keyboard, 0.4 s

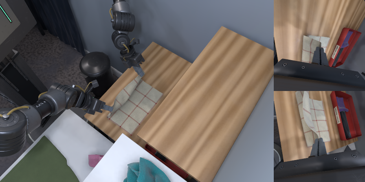R -150 933 405, 64 76 7, 67 -53 -52, 2. L -7 939 593, 41 86 -32, 68 -51 -52, 2. Base. Camera 1842, -2 88 47, 100 3 0

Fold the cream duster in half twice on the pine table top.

R> d25 f18 s18 i2 j3 L> d23 f18 s18 i2 j3
